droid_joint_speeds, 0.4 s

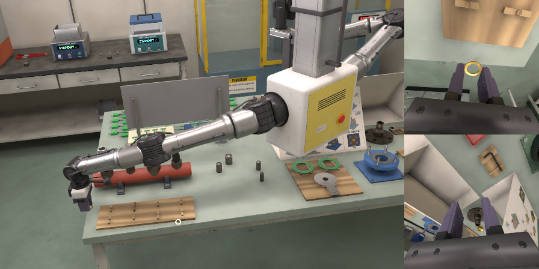R joints 17 117 -16 135 -69 74 2, 299 -420 310, 0 0 -100, 52 -85 0, 34. L joints 69 67 -95 34 106 -70 18, 432 775 59, 0 0 -100, -81 59 0, 26. Torso joints 340. Base. Camera -836 1116 1045, 70 -51 -50, -61 -79 -6

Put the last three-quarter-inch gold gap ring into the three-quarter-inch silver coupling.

[0.00, 0.00, -0.01, 0.00, 0.00, 0.00, 0.00, 0.64, 0.57, 0.14, -0.15, 0.59, -0.30, -0.30, 0.05, 0.77, 0.001, 0.000, 0.000, 0.000]
